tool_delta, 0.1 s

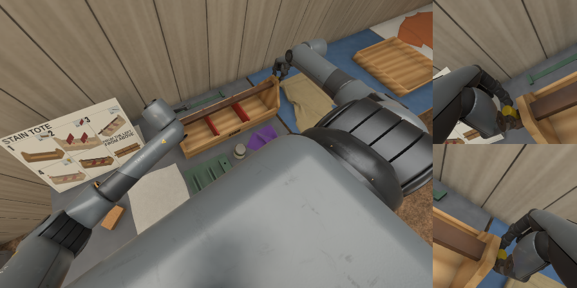R 298 618 659, 2 100 -5, -35 5 94, 5, tips 17 31 124, 25 60 125, 6 45 63, -14 42 57. L -205 597 384, 3 100 0, 61 -1 -79, 5, tips 17 -31 124, 25 -61 125, 6 -44 67, -13 -41 60. Base. Head -36 64. Camera 813, 0 90 44, 100 0 0

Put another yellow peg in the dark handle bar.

R500500502500500500495t503512497i499489496m500500500r500500500 L500500503500500500495t502493499i499506498m500500500r500500500 B500500500
